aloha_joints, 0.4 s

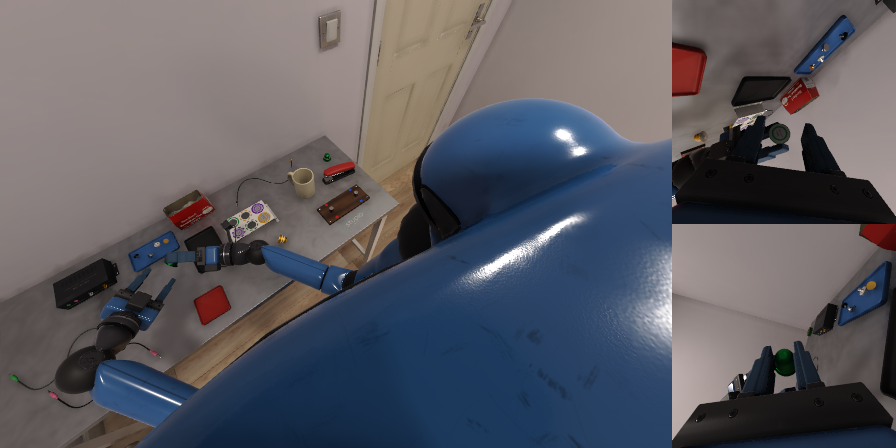R joints -29 5 86 103 -28 145, 542 159 940, 54 83 13, 41 -13 -90, 29. L joints 23 -6 125 48 -79 -92, 511 220 939, 72 -49 -49, 69 41 60, 51. Torso joints 630. Base. Camera 80 -42 1538, 37 -31 -88, -65 -76 0
[0.400, -0.113, 2.181, 0.839, -1.387, -1.613, 0.54, -0.508, 0.095, 1.509, 1.797, -0.491, 2.529, 0.30, 0.630, 0.000, 0.000, 0.000]

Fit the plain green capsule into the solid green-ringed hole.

[0.302, -0.098, 2.144, 0.784, -1.309, -1.569, 0.54, -0.508, 0.095, 1.509, 1.796, -0.491, 2.529, 0.28, 0.630, 0.000, 0.000, 0.000]
